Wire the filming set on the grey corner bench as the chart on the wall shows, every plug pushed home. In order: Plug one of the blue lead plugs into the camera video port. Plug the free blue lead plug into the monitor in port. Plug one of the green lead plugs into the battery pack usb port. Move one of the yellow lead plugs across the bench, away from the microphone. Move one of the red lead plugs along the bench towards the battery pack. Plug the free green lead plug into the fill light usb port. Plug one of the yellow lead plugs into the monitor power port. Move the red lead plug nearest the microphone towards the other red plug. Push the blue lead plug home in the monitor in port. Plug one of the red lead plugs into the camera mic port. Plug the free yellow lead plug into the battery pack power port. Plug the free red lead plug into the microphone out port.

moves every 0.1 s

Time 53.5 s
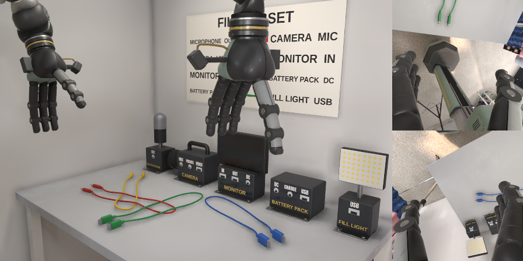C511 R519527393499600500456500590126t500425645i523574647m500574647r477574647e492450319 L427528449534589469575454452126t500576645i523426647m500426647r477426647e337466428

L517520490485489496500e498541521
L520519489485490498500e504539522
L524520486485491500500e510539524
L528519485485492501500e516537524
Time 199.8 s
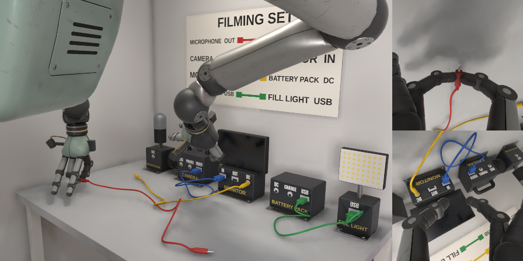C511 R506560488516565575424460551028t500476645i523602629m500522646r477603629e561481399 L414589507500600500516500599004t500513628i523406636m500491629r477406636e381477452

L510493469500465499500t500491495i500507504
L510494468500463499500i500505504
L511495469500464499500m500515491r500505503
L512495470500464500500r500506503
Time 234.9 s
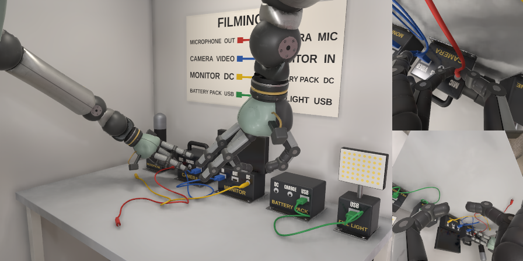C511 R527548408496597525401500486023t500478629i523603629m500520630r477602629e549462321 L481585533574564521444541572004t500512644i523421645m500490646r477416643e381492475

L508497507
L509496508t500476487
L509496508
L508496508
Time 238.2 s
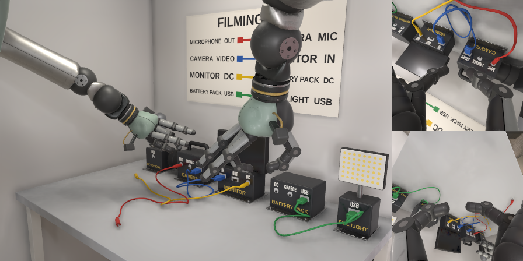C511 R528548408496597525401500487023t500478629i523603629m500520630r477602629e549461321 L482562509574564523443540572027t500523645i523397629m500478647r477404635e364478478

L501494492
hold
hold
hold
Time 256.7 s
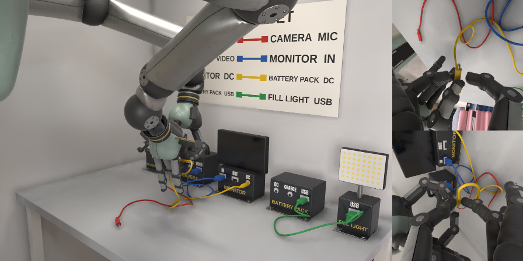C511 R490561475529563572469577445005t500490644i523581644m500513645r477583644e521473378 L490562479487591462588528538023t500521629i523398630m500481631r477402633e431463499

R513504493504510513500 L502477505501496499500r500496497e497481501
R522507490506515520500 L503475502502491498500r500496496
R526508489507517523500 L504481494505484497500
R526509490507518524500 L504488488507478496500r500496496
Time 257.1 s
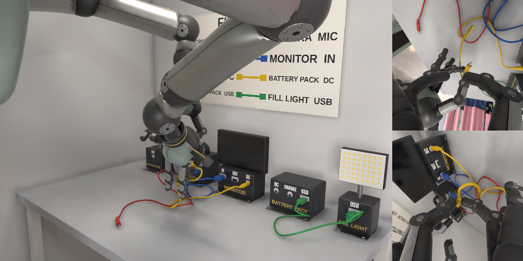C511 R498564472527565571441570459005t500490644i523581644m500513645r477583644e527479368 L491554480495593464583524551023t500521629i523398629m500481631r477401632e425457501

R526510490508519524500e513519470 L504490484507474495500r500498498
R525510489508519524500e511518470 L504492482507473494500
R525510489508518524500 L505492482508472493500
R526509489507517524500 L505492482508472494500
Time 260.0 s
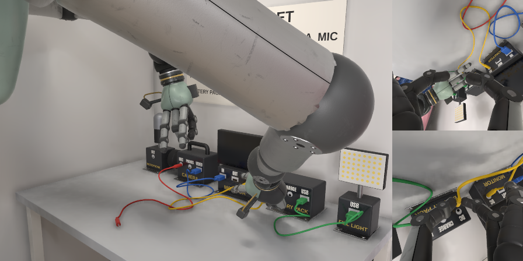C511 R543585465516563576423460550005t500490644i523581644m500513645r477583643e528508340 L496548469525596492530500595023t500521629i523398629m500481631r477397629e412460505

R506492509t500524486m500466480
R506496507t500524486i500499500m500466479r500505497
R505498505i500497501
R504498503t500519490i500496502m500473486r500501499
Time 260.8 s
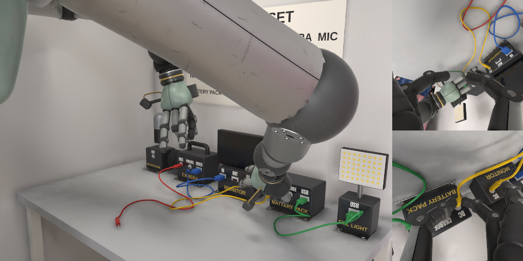C511 R547584470516564575424460550005t500491644i523576646m500513646r477586642e527507345 L496548469525596492530500595023t500521629i523398629m500481631r477397629e412460505

R506498505t500514493i500502499m500478489
R506497505t500517492m500474487r500498501
R507497505t500519490m500471484r500496502
R508497506t500521488m500468481r500495502
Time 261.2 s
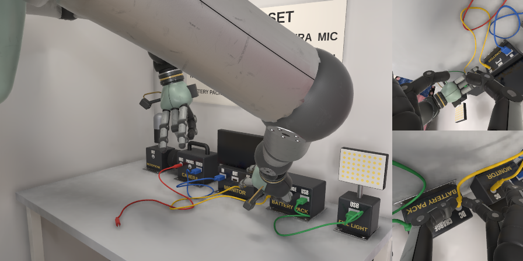C511 R547584471516564575424460551003t500492643i523577645m500513645r477584643e527507347 L495548469525596492530500595023t500521629i523398629m500481631r477397629e413460505

R508496507t500523487m500465478
R509496508r500496502
R509496508r500496502
hold
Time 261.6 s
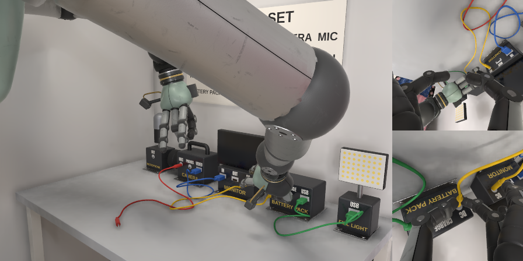C511 R548584471515564575424459551002t500493643i523577645m500513645r477579645e527506348 L495548469525596492530500595023t500521629i523398629m500481631r477397629e413460505

hold
R507495507
R507494508
hold
hold
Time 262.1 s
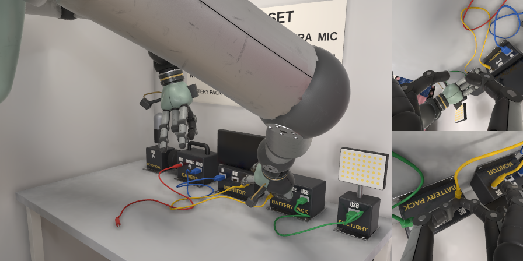C511 R549582472516564575424459551000t500496641i523577645m500508643r477577645e527506349 L496548469525596492530500595023t500521629i523398629m500481631r477397629e413460505

Rt500518489m500470481
R502500503
Rt500517490r500501500
R501500502t500510494i500507497m500479488r500507497
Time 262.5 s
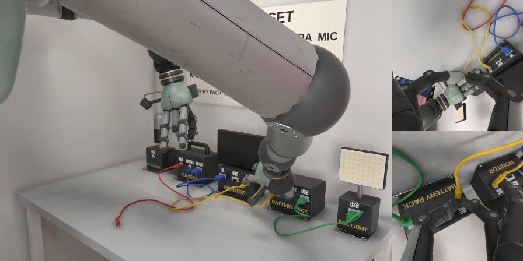C511 R550582473516564575424459551000t500496642i523577645m500508644r477577645e527506349 L496548469525596492530500595023t500521629i523398629m500481631r477397629e413460505

R500500501t500494500i500514493m500497498r500514492
R500500500t500483503i500518489m500510502r500520487
Rt500483504m500513503r500517488
R499500498t500482504i500512491m500514504r500513490
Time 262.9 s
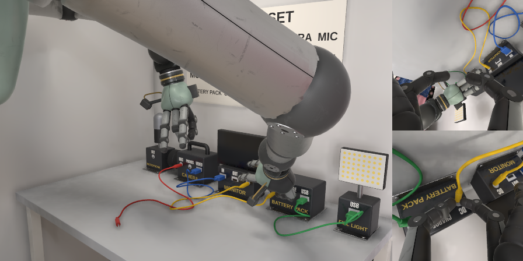C511 R550583473516564575424459551011t500486643i523594636m500514645r477596634e527506349 L496549469525596492530500595023t500521629i523398629m500481631r477397629e412460505

R498498497t500489502m500508502
R499498496t500492502m500502501
R498498496t500495501i500503497
R493495492t500499500m500499500
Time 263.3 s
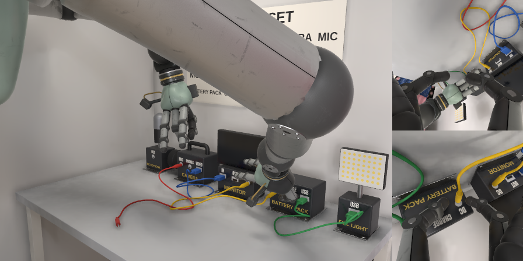C511 R549582472517564575424460551028t500475645i523601630m500521647r477602629e527506347 L496548469525596492530500595023t500521629i523398629m500481631r477397629e412460505

R488490487t500502500e507495487
R486487483
R486487484i500500501
R490493489
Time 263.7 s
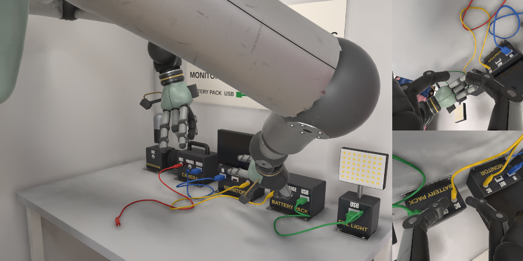C511 R544578466517564575424460551026t500477645i523603629m500521647r477603629e530504340 L496548469525596492530500595023t500521629i523398629m500481631r477397629e412460505

Ri500500501
hold
hold
R502506505500499500500i500501499
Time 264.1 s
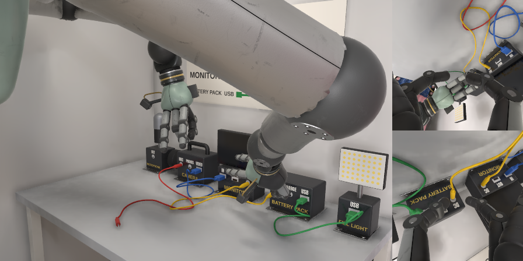C511 R543577466517564575424460551026t500477645i523601630m500521647r477603629e531504339 L496548469525596492530500595023t500521629i523398629m500481631r477397629e412460505

R504512509500498500500
R505512509500498500500
R505509507t500503500m500497500
R504506505t500506500m500494500
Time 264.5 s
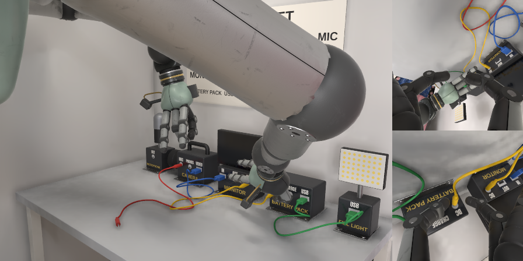C511 R545583470515564576423459549025t500478645i523601631m500520647r477603629e528506345 L496548469525596492530500595023t500521629i523398629m500481631r477397629e412460505

R503503502t500506500
R501500500t500506500m500494500
Rt500506500m500494500
Rt500506500m500494500
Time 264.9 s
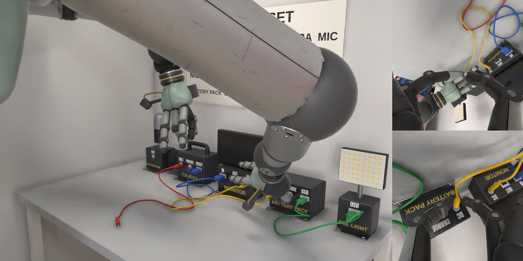C511 R546584471515564576423460549011t500484645i523601631m500513647r477603629e527506346 L496548469525596492530500595023t500521629i523398629m500481631r477397629e412460505

Rt500506500m500494500
Rt500502499m500497499
Rt500506497i500500499m500491495r500498502
R500499500t500510495i500497502m500484492r500494505
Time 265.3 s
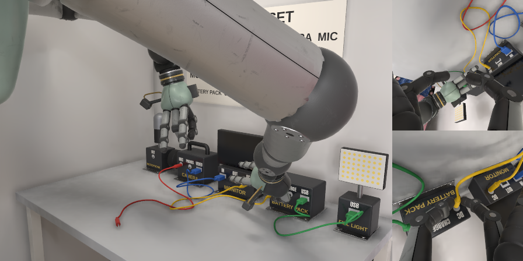C511 R546584471515564575423460549008t500486646i523601631m500512648r477603629e527506346 L496548469525596492530500595023t500521629i523398629m500481631r477397629e412460505

Rt500513494i500494505m500481491
Ri500494505r500494505
Rt500511495i500495503r500494505
Ri500496502r500494505
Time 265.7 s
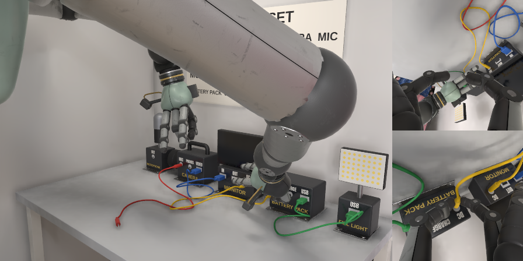C511 R546584471515564575423460549005t500487645i523593637m500511646r477597634e527506346 L496548469525596492530500595023t500521629i523398629m500481631r477397629e412460505

Ri500497502r500493505
Rt500514493i500494503m500478489r500496503
R501499500t500522488m500467480
R502499502t500525486m500463475r500499501
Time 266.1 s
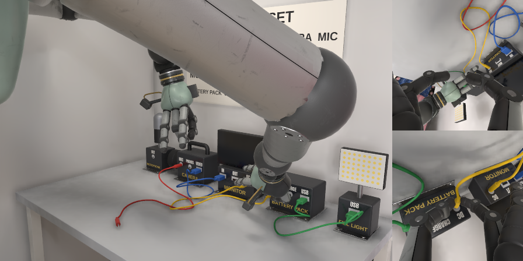C511 R546584471515564575423460549005t500488645i523587641m500510646r477590639e527506346 L496548469525596492530500595023t500521629i523398629m500481631r477397629e412460505

R503498503i500495503
R504497504i500494503m500462475
R505497505501500499500
R506497506
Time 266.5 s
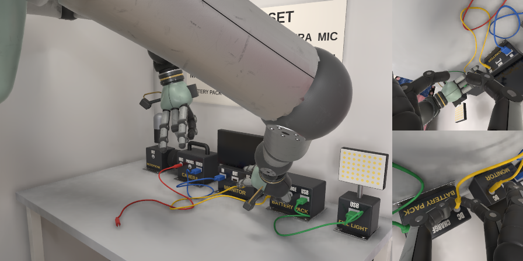C511 R547584471514564575423460549004t500489644i523579644m500510646r477589640e527506348 L496548469525596492530500595023t500521629i523398629m500481631r477397629e413460505

R507496507
R509495508
R510495509
R510495510
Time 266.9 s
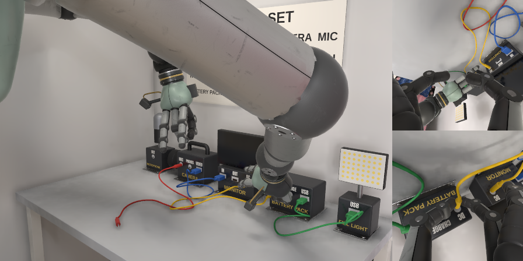C511 R548584472515564576423460549004t500489643i523579645m500511646r477589640e526506349 L495548469525596492530500595023t500521629i523398629m500481631r477397629e413460505

R506497507
hold
hold
hold
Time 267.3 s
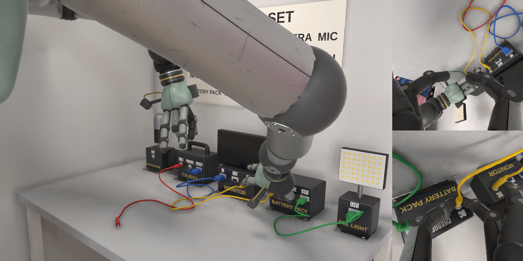C511 R549584473515564576423460549003t500490643i523579645m500511646r477589640e526506350 L496548469525596492530500595023t500521629i523398629m500481631r477397629e413460505

R502497504
R504497506
R505497507
R506496508
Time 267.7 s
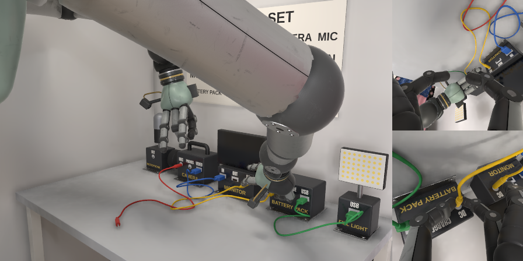C511 R549584474514564575423460549003t500490643i523579645m500511646r477589640e526506351 L496548469525596492530500595023t500521629i523398629m500481631r477397629e413460505

hold
hold
R503497505
R500497502
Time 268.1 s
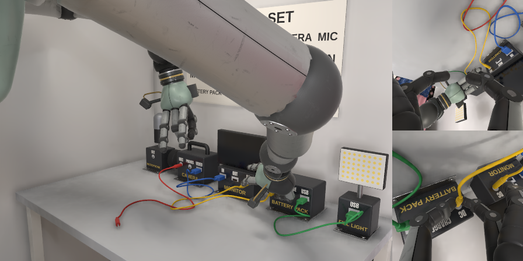C511 R550584473515564575423460549003t500490643i523579645m500511646r477589640e526506351 L496548469525596492530500595023t500521629i523398629m500481631r477397629e413460505

R498498499
R496498497
R496498497
hold
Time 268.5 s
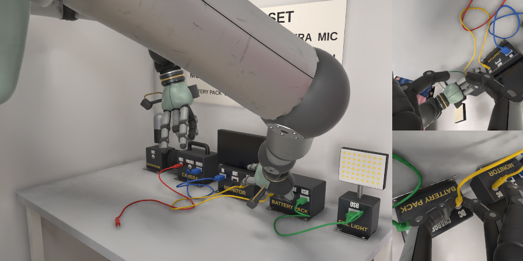C511 R549584473515564576423460549004t500489643i523579645m500511647r477589640e527506349 L496549469525596492530501595023t500521629i523398629m500481631r477397629e412460506

hold
Rt500512495m500479490
R497499499t500501500m500499500
R498499499t500499500m500501500
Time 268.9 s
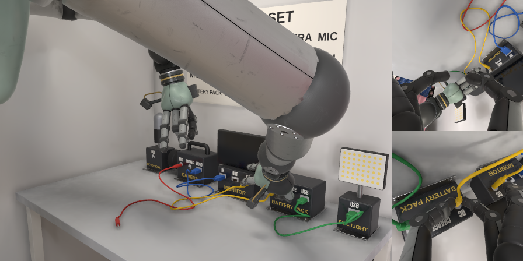C511 R549583473515563576423460549005t500488644i523579645m500511647r477589640e526506349 L496548469525596492530500595023t500521629i523398629m500481631r477397629e412459506

hold
R498498499t500500499m500500499
R497495497t500500499m500500499
R492488491t500496499i500502499m500505499r500501499
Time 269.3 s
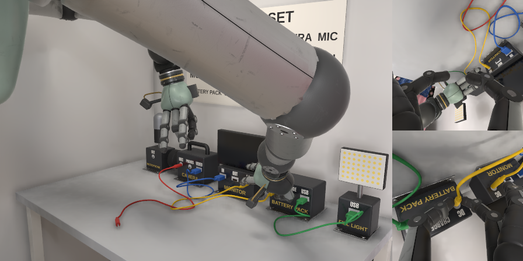C511 R549583473515564576423460549009t500486644i523579645m500513647r477589640e527506348 L496548469525596492530500595023t500521629i523398629m500481631r477397629e412460505

R487479485t500499499i500508496m500502500r500504497e512490483
R483470481t500495500i500511494m500505500r500506496
R482465479t500492501i500515491m500507500r500509493
R482462478t500493501i500513491r500508493
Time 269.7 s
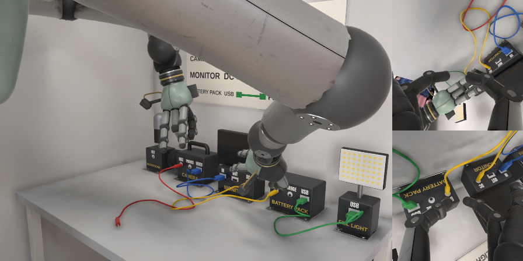C511 R542571466515563576423460549018t500481644i523589639m500518646r477594636e532501338 L496548469525596492530500595023t500521629i523398629m500481631r477397629e412460505

R482462479i500512492r500507494
R489477487i500508494r500505496
R496492495i500505496r500503497
Ri500503498
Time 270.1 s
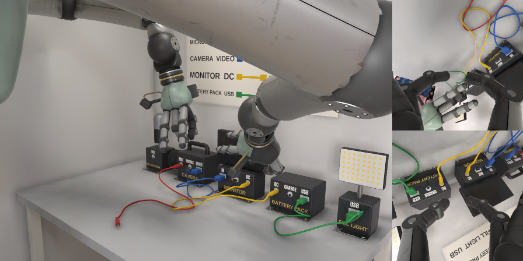C511 R537561460515563576423460549027t500477645i523601631m500522646r477602629e535497331 L496548469525596492530500595023t500521629i523398629m500481631r477397629e412460505

hold
Rr500504496
Rr500504496
R507496491493502501500i500502498r500504496 L506499503
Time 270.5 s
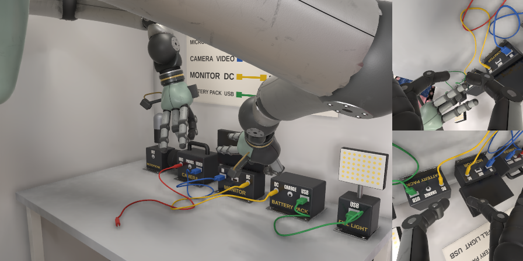C511 R537561460515563576423460549027t500477645i523601631m500522646r477599632e535497331 L496548469525596492530500595023t500521629i523398629m500481631r477397629e412460505

R521491476481506502500r500504496 L518499511501500501500
R532486466473509502500r500504496e509462523 L527498516
R536485463470510503500r500504496e506458532 L530498517500500501500
R536486462469510503500e501459539 L523499514
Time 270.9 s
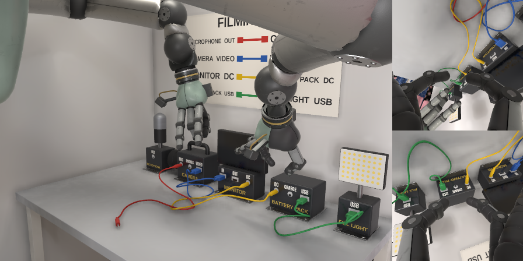C511 R549557448519585549430477568027t500477645i523601631m500522646r477598633e538484338 L506548475524597492530501595023t500521629i523398629m500481631r477397629e420459503

R534485461469510503500e495461546 L510499506
R525487469475509502500r500504496e492468540
R510491485 L498498499
R502496494495502500500
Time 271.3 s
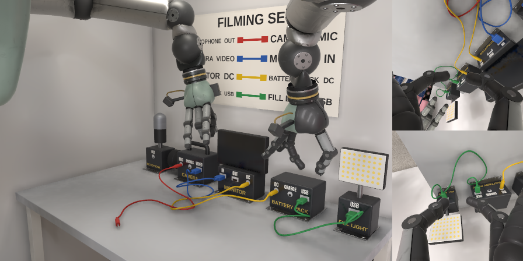C511 R559553435519597517438498579027t500477645i523601631m500522646r477598633e537472351 L509548477524597492530501595023t500521629i523398629m500481631r477397629e422459502

Rr500504496
hold
hold
hold
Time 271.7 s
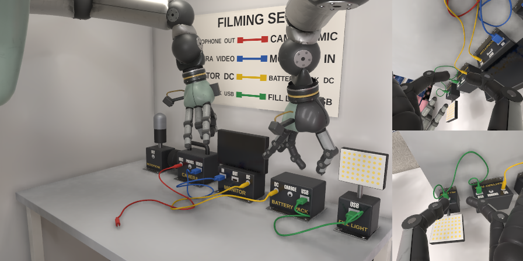C511 R559553435519597515439500579027t500477645i523601631m500522646r477598633e536472352 L509548477524597492530501595023t500521629i523398629m500481631r477397629e422459502

Rr500504496
Lt500506506m500494506
Lt500520515m500477515
Lt500541517m500458516
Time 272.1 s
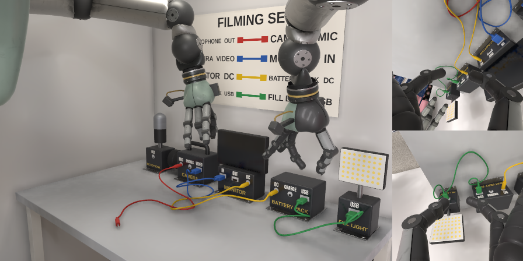C511 R559553435520597515439500579027t500477645i523601631m500522646r477597634e536472352 L509548477524597492530501595047t500532639i523398629m500467642r477397629e422459502

Rr500504496 Lt500543511m500454509
Lt500536502
Lt500521498m500484498
Lt500511498
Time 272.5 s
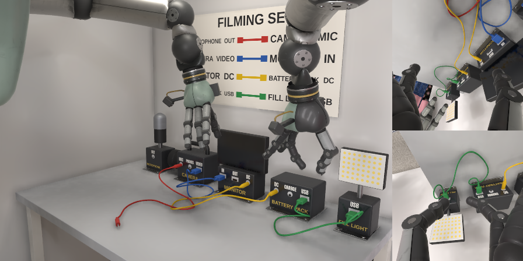C511 R559553435520597515439500579027t500477645i523601631m500522646r477597634e536472352 L509548477524597492530501595126t500574645i523398629m500427647r477397629e422459502

Rr500504497
Rt500499500
Rt500492503m500507502
Rt500475506m500524505r500504496
Rt500462504m500541503
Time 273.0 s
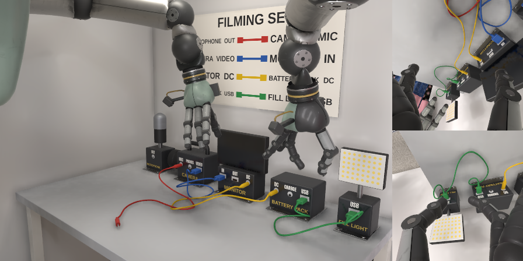C511 R559553435519597515439500579042t500470647i523601631m500530649r477600632e536472352 L509548477524597492530501595126t500576645i523398629m500427647r477397629e422459502

Rt500457498m500541498r500504497
Rt500469496m500530495r500502498
Rr500504497
Rt500488496m500507498
